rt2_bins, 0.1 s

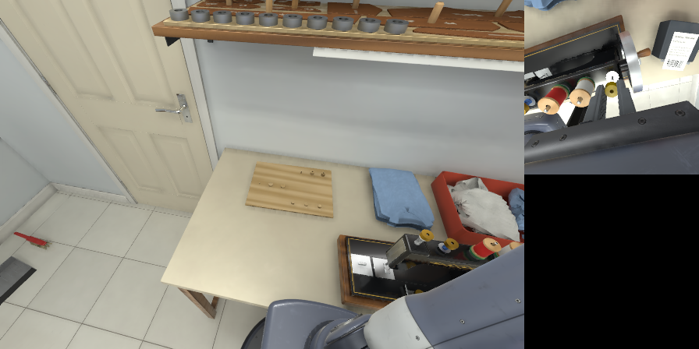R 334 -411 293, 0 0 -100, 4 -100 0, 19. Base. Camera 18 168 766, 65 13 -74, 20 -98 0

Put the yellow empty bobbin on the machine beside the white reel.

0 128 128 126 128 128 128 219 128 128 128
